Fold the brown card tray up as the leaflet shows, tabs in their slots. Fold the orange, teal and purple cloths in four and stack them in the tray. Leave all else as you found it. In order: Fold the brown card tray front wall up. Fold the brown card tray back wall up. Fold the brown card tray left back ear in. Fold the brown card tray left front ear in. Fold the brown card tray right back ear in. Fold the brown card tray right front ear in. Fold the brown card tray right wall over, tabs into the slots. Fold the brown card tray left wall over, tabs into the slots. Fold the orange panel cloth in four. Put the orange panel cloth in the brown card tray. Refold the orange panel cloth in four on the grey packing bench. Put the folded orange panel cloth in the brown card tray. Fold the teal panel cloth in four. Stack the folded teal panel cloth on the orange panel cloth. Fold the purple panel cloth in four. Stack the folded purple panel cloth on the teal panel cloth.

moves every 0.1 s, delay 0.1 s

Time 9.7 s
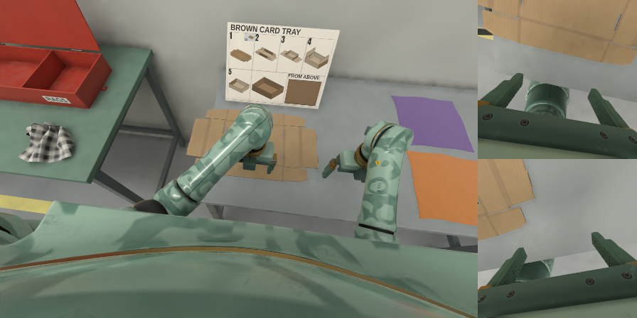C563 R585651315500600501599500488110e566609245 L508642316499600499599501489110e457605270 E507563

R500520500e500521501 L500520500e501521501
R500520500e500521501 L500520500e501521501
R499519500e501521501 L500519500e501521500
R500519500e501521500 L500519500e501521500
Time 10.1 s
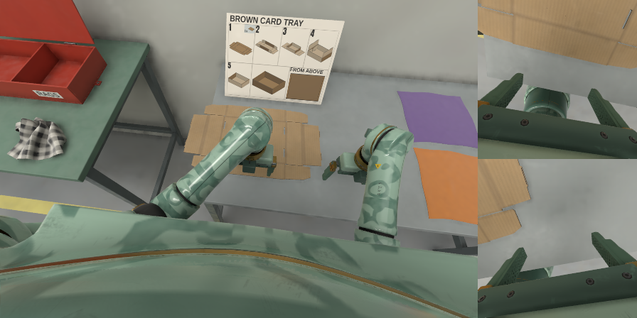C563 R584651313500600501599500488110e566610243 L508642314499600499599501489110e456606268 E507563

R500519499e501521500 L500519500e501521501
R500519499e501521500 L500519500e501522500
R500519500e502521501 L500519500e502522500
R500516500e505521501 L500516499e504522498
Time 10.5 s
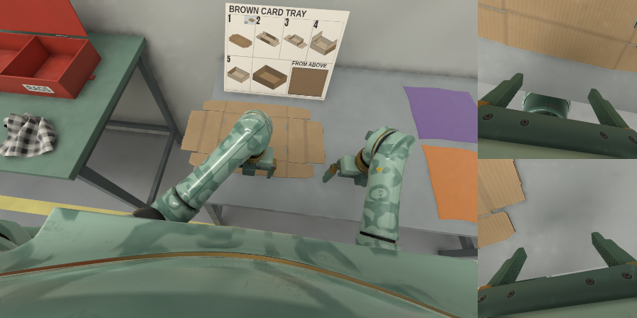C563 R584650311500600501599500488110e566610241 L508642312499600499599501489110e456606266 E507563

R499510500e506517501 L500510500e506518497
R500503500 Le504509499
hold
L499500499
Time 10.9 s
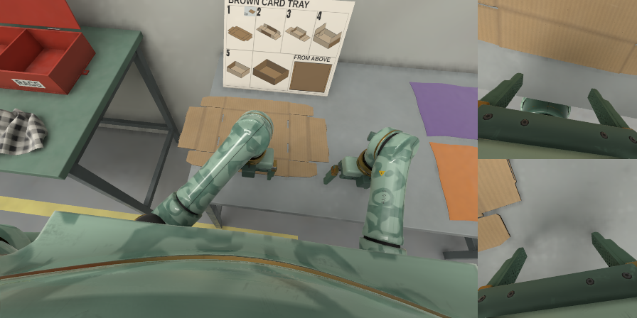C563 R584648309500600501599500488110e568610239 L508640310499600499599501489110e458606263 E507563

hold
hold
R492497508501496500496 L492500495502506502496
R485494515503493500492 L484501491504513503492
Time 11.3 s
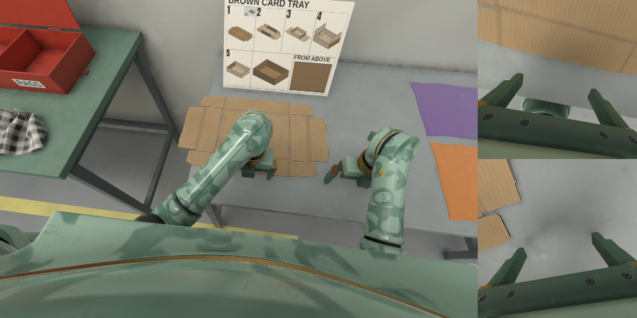C563 R584648309500600501599500488110e568610239 L507640310499600499599501489110e458606263 E507563

R482492518504492501500 L480501490504515503500
R482493518504491501496 L480501490504515504497
R482494518503491500500 L481501490505516504500
R482495518503492500496 L481501490505516504496
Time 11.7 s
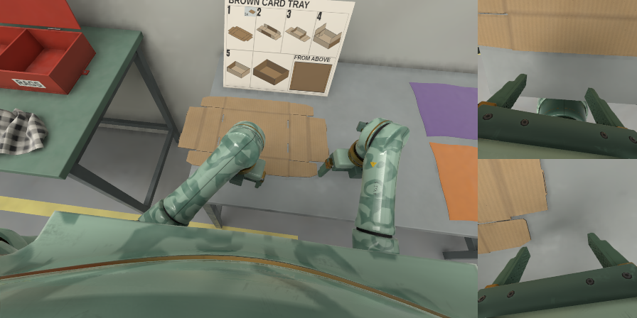C563 R577645316499600506600501500098e565609244 L500640306495600506595507469099e450609260 E507563

R481495517504492501500e493498509 L480501490504515504500e471500500
R481496517504492501496e493498509 L481501490504515504496
R482497517504492500500e491497510 L482501490504515504500
R481497518504492500496e490497510 L481501491504515504496
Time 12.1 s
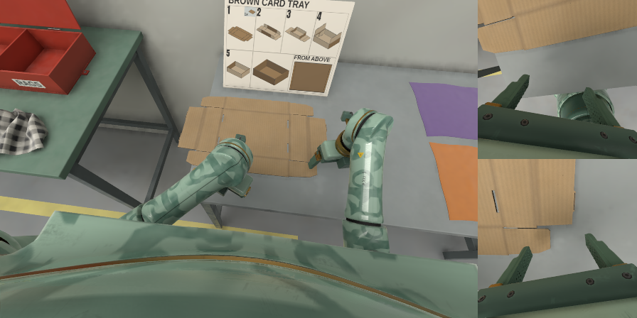C563 R569643324497599510599501513090e562609249 L491640302492599515584515448091e436609260 E507563

R480497518504491501500 L481501491504515503500
R480498517504491501496 L481501490504515503496
R480499517504492500500 L482500490505515504500
R480499516504492500497 L482500490505515504496
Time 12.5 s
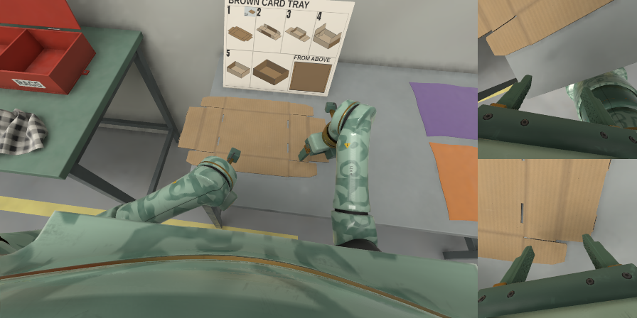C563 R560642332495599515597501526082e557607253 L483641297491597524569523431083e422606260 E507563

R479500517504492501500 L482501490504515504500
R481500516503493502500e493496509 L483501491504514503500
R489500509502496501500 L490500495502509502500e487497489
R497500503 Le504508470
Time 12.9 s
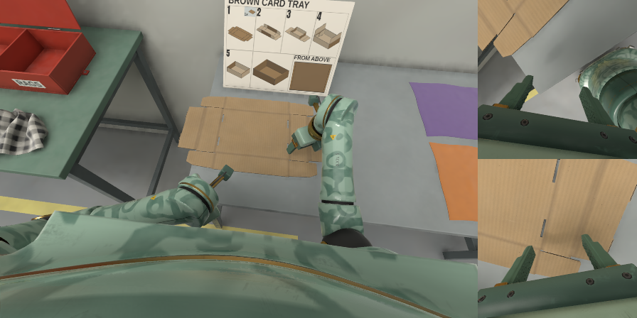C563 R551643339492598519593501537079e553605257 L475641293493594532550532419079e410602262 E507563

L500500499e513512462
Le516511462
Le518509463
L499500500501499500500e520507464
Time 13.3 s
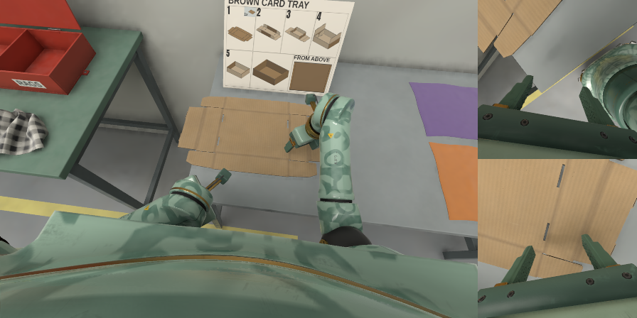C563 R550643340492598520593500538079e552605258 L475641293493594532547531418079e414606248 E507563

R499499500500499500496 L498500499501500501497e518505466
R492501506501497501500e501499504 L493500496503506502500e498498480
R484502512502495502500e498496507 L487500493504511503500e478491490
R487501510502496501500 L489500494503508502500e487493484
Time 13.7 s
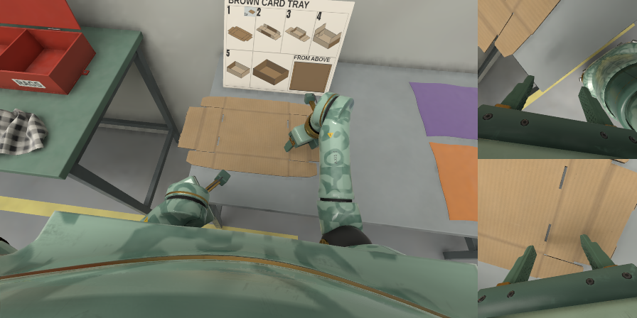C563 R548643341490597520592501540075e552605259 L473641292493594534544533417076e418607235 E507563

Le509499474
L500499499e522501468
R501500499 L500499500e527500468
R495501504501498500496 L495500498501504501496e511496476
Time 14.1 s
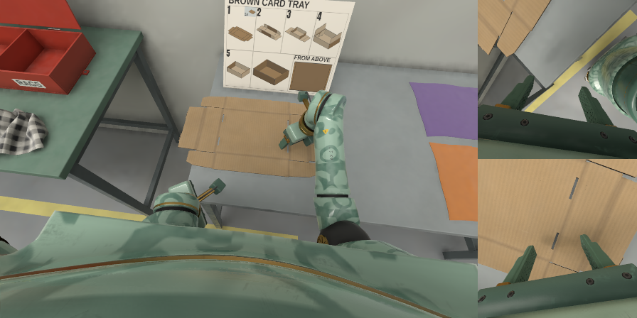C563 R545643344489597521590501543075e551604260 L471641291494593537537536415076e419605225 E507563

R485503511502495501500e499497507 L488501493503510503500e483491487
R484503511502495501500 L487500493504510503500e477490490
R492502505 L493500497e495494487
R499500501501499501497 L499500499501501500496e510497485
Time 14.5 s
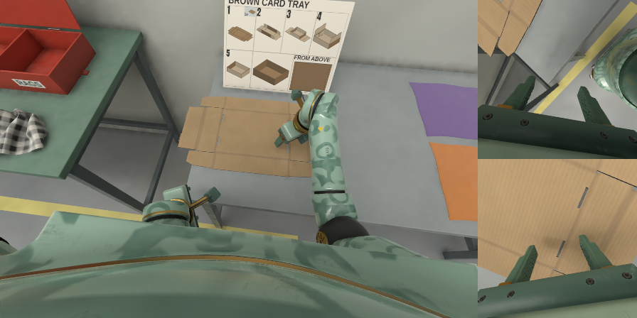C563 R541644347487597523588501548071e551603262 L467641288496592540527540412072e418602217 E507563

R495501504501497501500e501499503 L496500497501504501500e501494486
R485504511502495501496e498496508 L488500493503511503496e477488491
R478507516503493501500e497494511 L482500491505514504500
R476508516503493502496e495493512 L482500490505515504496
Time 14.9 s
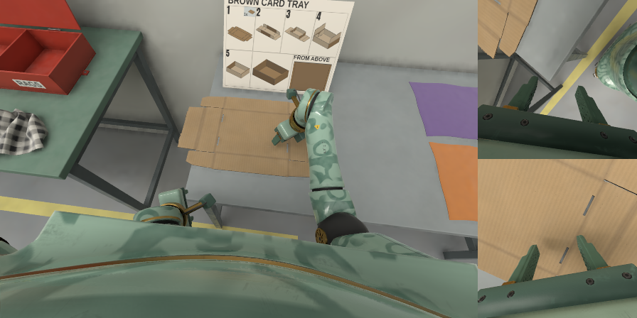C563 R537645350485596524586501552064e550602264 L464641287498590543519542411064e415599212 E507563

R477508516503493502500e495492512 L483500490504516503500
R477508516504492502500e494491513 L484500489504516503500
R483506512503494502500e495493509 L488500492504511502500
R492502505 L494500496502505501500
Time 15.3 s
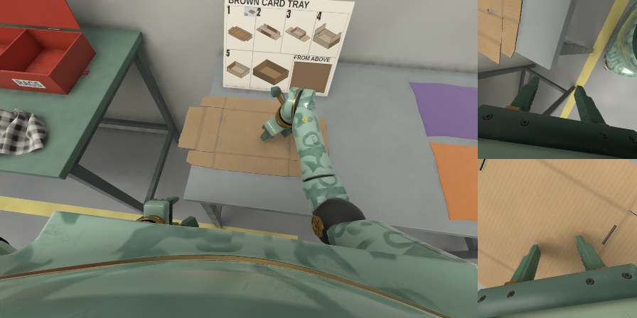C563 R527649357480594526579500561060e548598270 L456642282504587549495549413060e395589215 E507563

L499500499
hold
hold
hold
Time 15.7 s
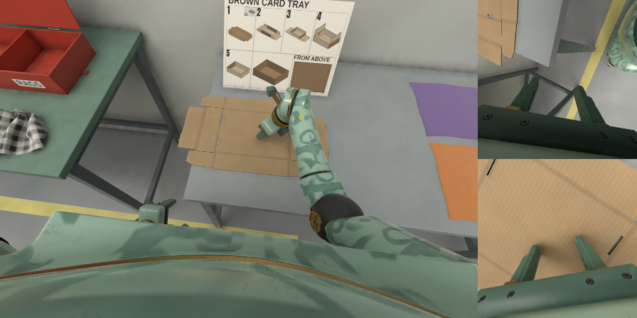C563 R525650358478594526578501563060e547597271 L455642282505586550491550414060e391586216 E507563

hold
R500502500
R500504500
R500504500
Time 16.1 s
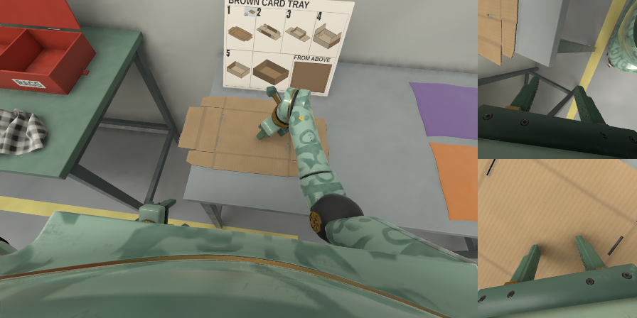C563 R525650358478594526578501563060e547597271 L455642282505587550491550414060e391586216 E507563

R500504499
R500500500
hold
hold
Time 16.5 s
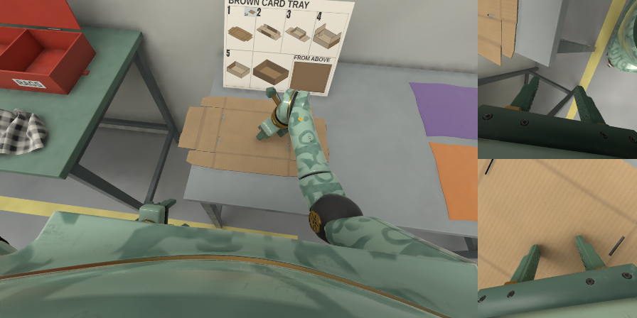C563 R525651358478594527578500563060e547597271 L455642282505586550491550414060e392586216 E507563

R501500499
hold
hold
hold
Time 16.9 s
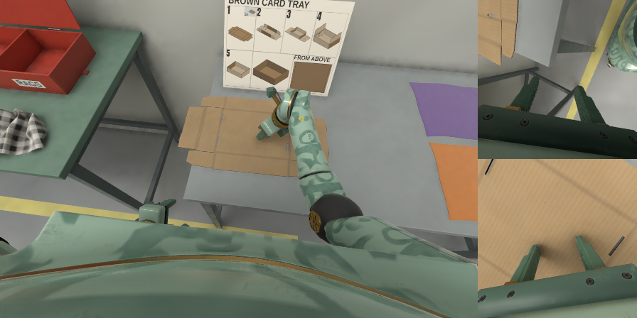C563 R525651358478594526578501563060e547597271 L455642282505587550491550414060e392586216 E507563

hold
R500501499
R500502499500500499500
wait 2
R500502499
R499503498
R497502495e503503496
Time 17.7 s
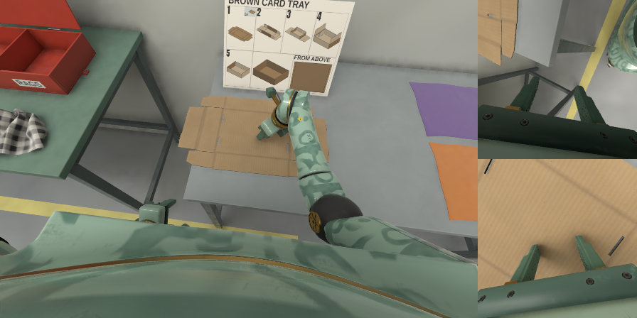C563 R525651358479594527578500563060e547597271 L455642282505587550491550414060e392586216 E507563

R494502491
R492502488e503506490
R490503486
R489503485e502507488
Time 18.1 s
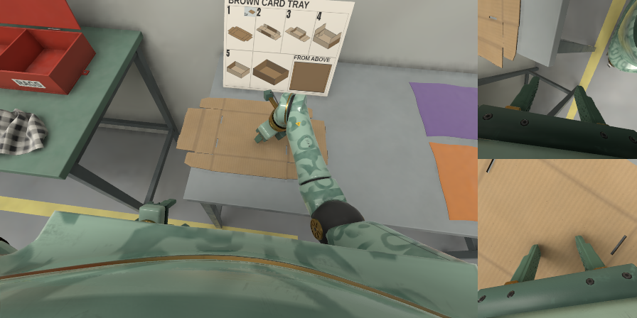C563 R523651355479594527578499563059e548599269 L455642282505587550491550414060e392586216 E507563

R488503483
R487503482e502507486
R485503480e503507486
R485503479e504507486
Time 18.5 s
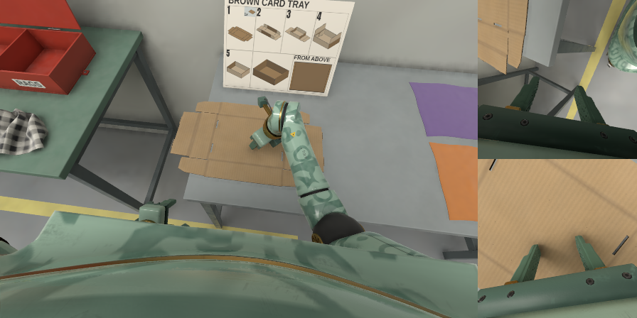C563 R518651348479594527578499563059e549602263 L455642282505587550491550414060e391586216 E507563

R485502478
R484502478e501506485
R500500500500500500500e500500500
hold
